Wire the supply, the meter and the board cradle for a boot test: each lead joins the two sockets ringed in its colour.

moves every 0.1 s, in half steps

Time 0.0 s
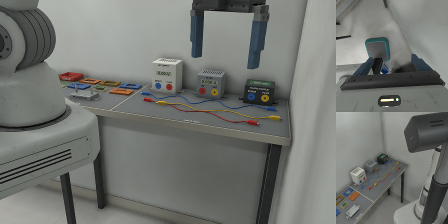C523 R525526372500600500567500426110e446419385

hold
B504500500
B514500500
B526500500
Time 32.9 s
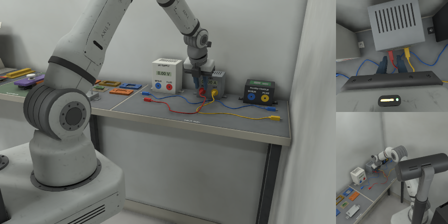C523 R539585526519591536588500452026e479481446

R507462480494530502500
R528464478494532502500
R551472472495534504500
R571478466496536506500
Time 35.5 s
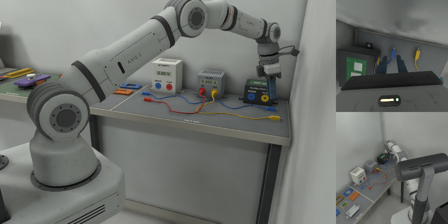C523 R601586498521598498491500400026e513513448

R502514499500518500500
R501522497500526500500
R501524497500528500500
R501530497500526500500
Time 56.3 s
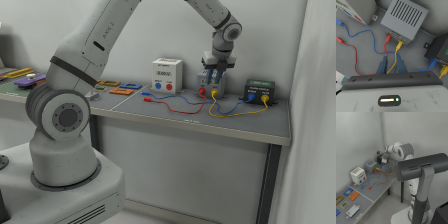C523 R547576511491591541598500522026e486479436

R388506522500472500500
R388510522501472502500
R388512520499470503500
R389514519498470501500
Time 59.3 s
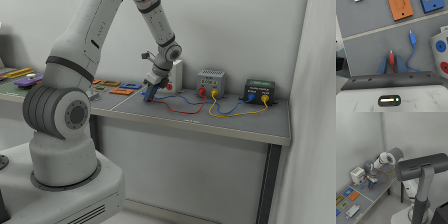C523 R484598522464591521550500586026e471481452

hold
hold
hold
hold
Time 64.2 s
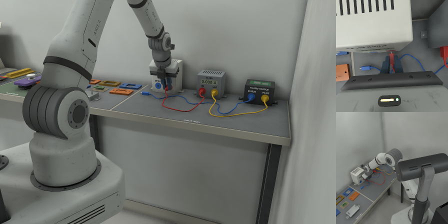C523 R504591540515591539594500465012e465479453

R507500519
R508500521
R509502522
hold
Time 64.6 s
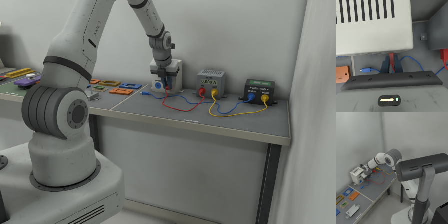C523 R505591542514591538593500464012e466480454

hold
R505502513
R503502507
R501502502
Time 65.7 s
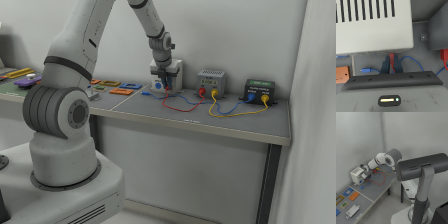C523 R505591542515591540593500464012e465480454

hold
R499498498500500500514
hold
hold
R500500500
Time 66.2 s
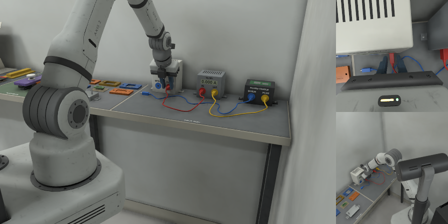C523 R505591542515591540593500464025e465480453

R499496498500496500500
R497486493500490500500
R495472487500482500500
R494462483500476500500
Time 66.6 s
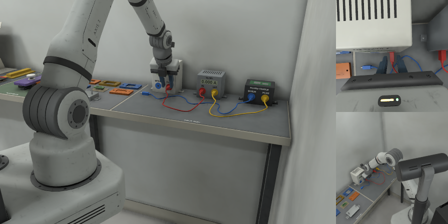C523 R504588541512591540596500471026e465478451

R492458484500472500503
R487462488500468500500
R482470492500464500508
R475482497500462500500
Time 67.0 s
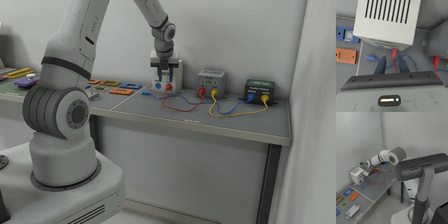C523 R502581538503591542600500492036e465475446

R470490501500462500507
R467494504500460500500
R467496502500460500505
R468498501500460500500
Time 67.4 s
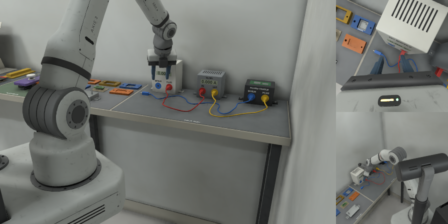C523 R496579538492591541598500520048e464475446

R468500501500460500503
R468504501501460502500
R470506501501460502500
R470508501500460500500
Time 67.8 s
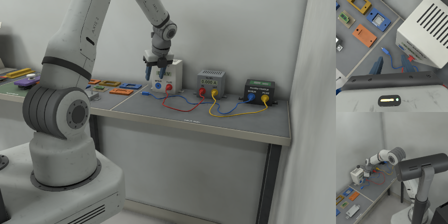C523 R489580538480591538588500547051e465476448

R471510503500460500500
R469512503500460500500
R470514501500460500503
R470516501500460500500
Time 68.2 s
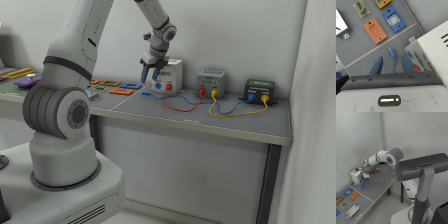C523 R484582539472591531574500567051e466478452

R475514501500464500500
R478512500500470500500
R485508499500478500500
R491504499
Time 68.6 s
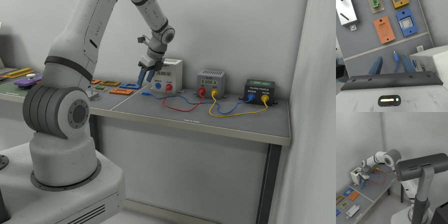C523 R479585539465591523555500584054e466481455

hold
hold
hold
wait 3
R500506500500492500500
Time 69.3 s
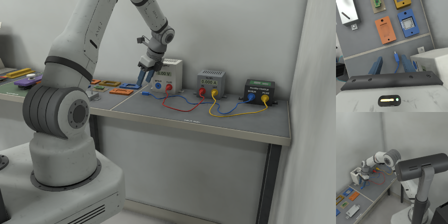C523 R478585539465591523554500584054e466481455

R503514501501484502500
R504520500501478502500
R506524500500476500500
R504528499500480500500
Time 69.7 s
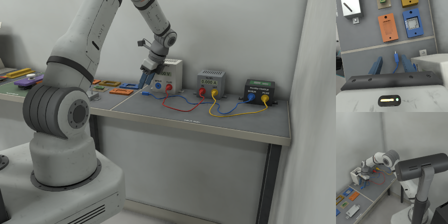C523 R479589539461590518542500591054e468485459

R503530501500486500500
R500528500500492500500
R500524500
R500524500
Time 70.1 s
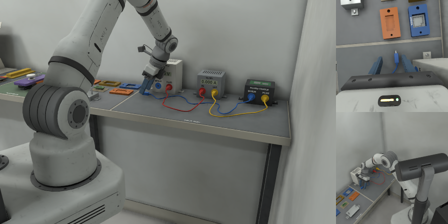C523 R479595539460591515535500594054e470488462

R500522500
hold
R499504498
hold
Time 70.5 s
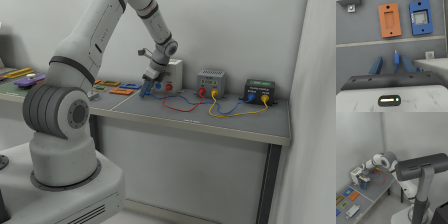C523 R479598539460590515535500594054e470489463

R500500500500500500460
R500500500500500500460
R500500500500500500460
R500500500500500500460
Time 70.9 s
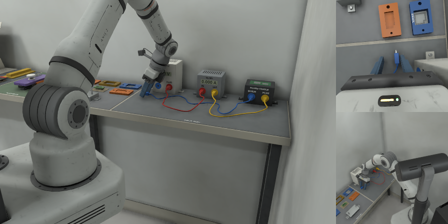C523 R479598539460590515535500594042e470489463

R500500500500500500460
R500500500500500500467
hold
hold
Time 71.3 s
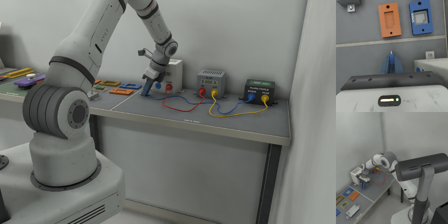C523 R479598539460590515535500594013e470489463

hold
hold
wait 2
R499482498500510500500
R499462496500518500500
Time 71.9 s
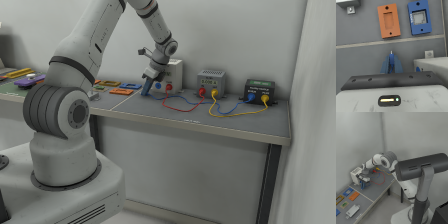C523 R479597539460590516537500593012e470489463

R498442494500528500500
R499436496500532500500
R503440497500536500500
R507446497500536500500
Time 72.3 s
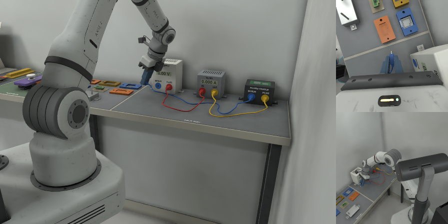C523 R479585538465590524556500583012e466481454

R513460499500538500500
R518470502500538500500
R522482502500538500500
R525486503500538500500
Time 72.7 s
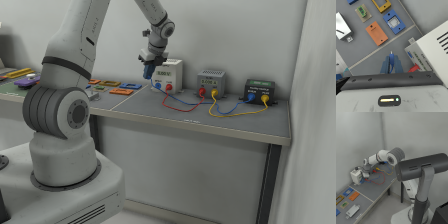C523 R483578538473590534578500562012e464476449

R526488505500540500500
R524488506500540500500
R521494505499538498500
R517498504499534498500
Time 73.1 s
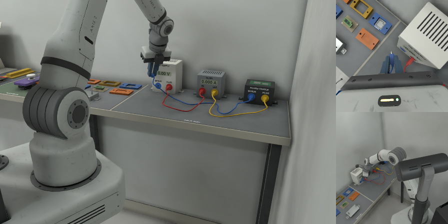C523 R488576539482590539591500541012e463474446

R510504503500530500500
R505508502500528500500
R503510503500526500500
R501510504500524500500
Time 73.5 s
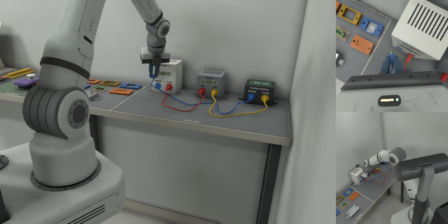C523 R489578540491590542598500522012e462474446

R503510503500524500500
R503510503500526500500
R503510503500526500500
R503510503500526500500
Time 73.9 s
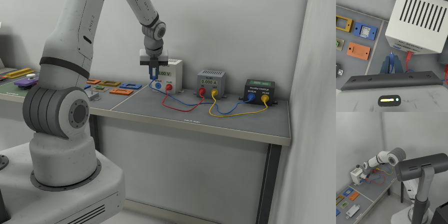C523 R490580541498590543600500504012e460474446

R503510503500526500500
R501510504500526500500
R501510504500524500500
R503510503500524500500
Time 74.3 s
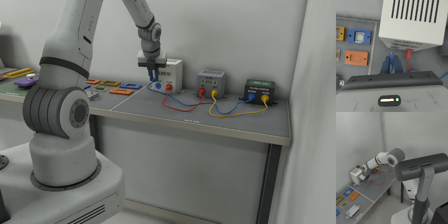C523 R490582542506590542599500486012e459474447

R503510503499526498500
R503510503499526498500
R503508503500522500500
R503506503500518500500
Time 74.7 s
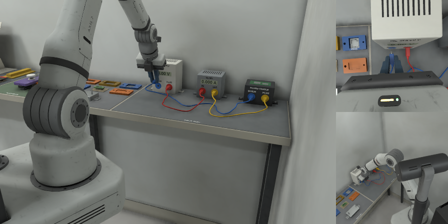C523 R491584542514590540595500468012e458475449

R501504502500512500500
hold
hold
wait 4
R500510500
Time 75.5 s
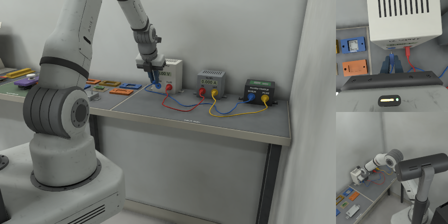C523 R491585542515590540593500464012e458475450

R503522501
R503532503
R502528506
R502518506
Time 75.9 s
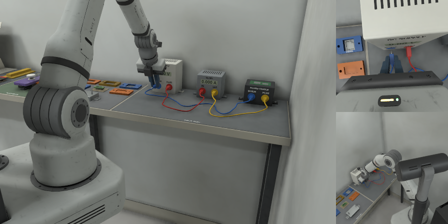C523 R492590543515590540593500464012e459477453

R503508507
R504502511
R506500515
R506500515
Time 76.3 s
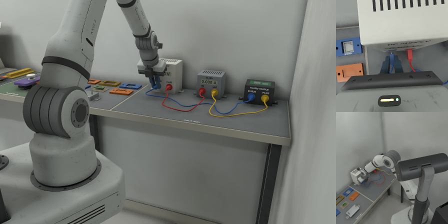C523 R492591545515590540593500464012e459479455

R506498517
R507500519
R508500521
R506500517
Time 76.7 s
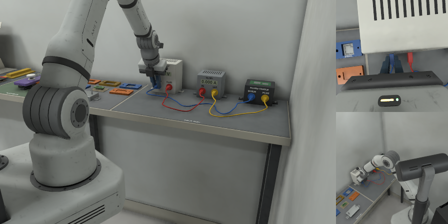C523 R493591547515591539593500464012e460480456

R506500515502500499500
hold
hold
R502500506
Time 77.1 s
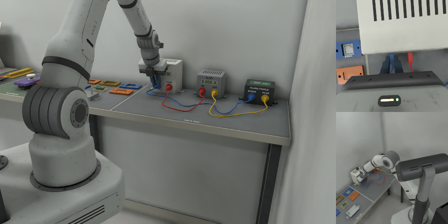C523 R493591547515591538593500464012e460480457

R499500496
hold
hold
R498498494498500501514
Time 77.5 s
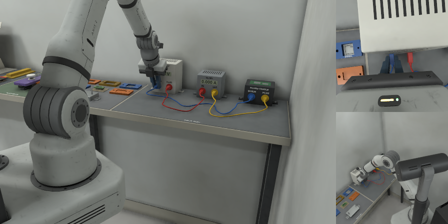C523 R493591547515590540593500464012e460480456

hold
hold
hold
hold
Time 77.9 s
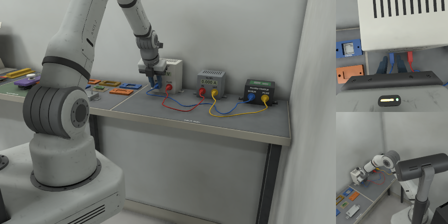C523 R493591546515591539593500464025e460479455

hold
R500498500
R497482493
R496462484500500500504
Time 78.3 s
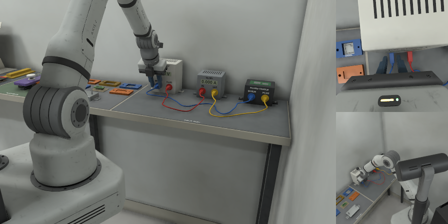C523 R493591546515591539593500464026e459479455

R495442470
R499436458500500500516
R507438440
R515442423500500500519
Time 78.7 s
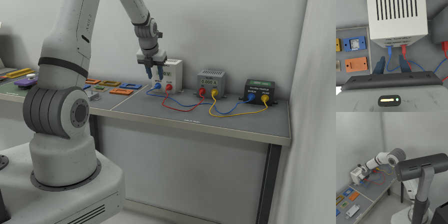C523 R492578538515591539593500464042e457472444

R519446416
R519450416500500500509
R514460430
R511470451
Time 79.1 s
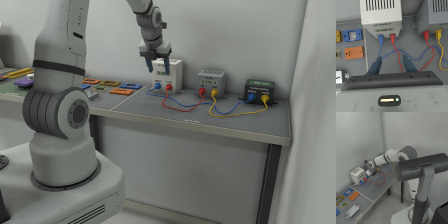C523 R496568521515590540593500464060e454465428

R505484474
hold
hold
R501500502
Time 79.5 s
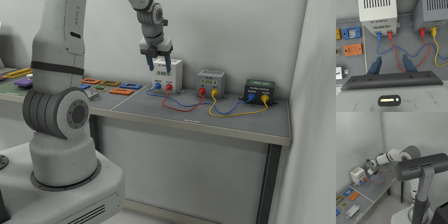C523 R497566518515591540593500464060e453463425

hold
hold
hold
hold
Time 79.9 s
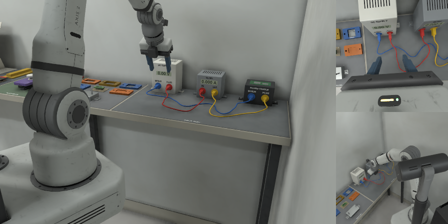C523 R497566518515591539593500464060e453463425

hold
hold
hold
hold
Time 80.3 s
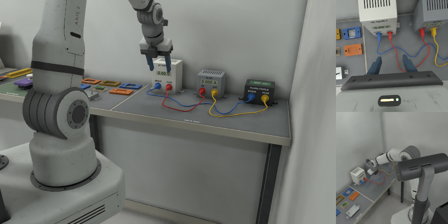C523 R497566518515591539593500464060e453463425

done
